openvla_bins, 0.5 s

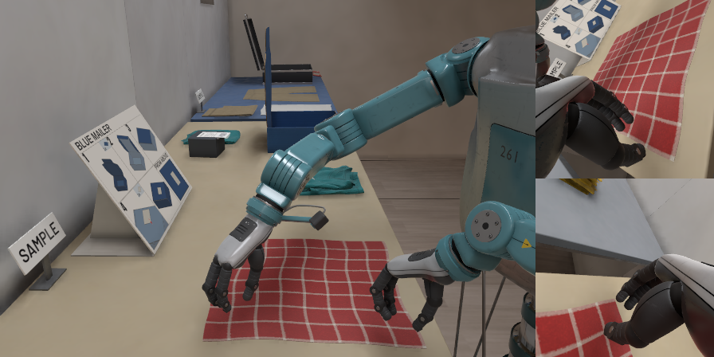R -52 199 758, -7 94 34, -76 17 -62, 30, tips 15 24 124, 21 70 125, 4 70 126. L 215 216 716, -7 93 35, 75 28 -60, 31, tips 15 -24 124, 21 -70 125, 4 -70 125. Base. Camera 503, -2 -94 -34

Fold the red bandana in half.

106 148 128 127 127 110 84 128 127 128 128 128 128 128 128 128 138 138 142 124 165 125 84 128 129 128 128 128 128 128 128 128 128 128 128
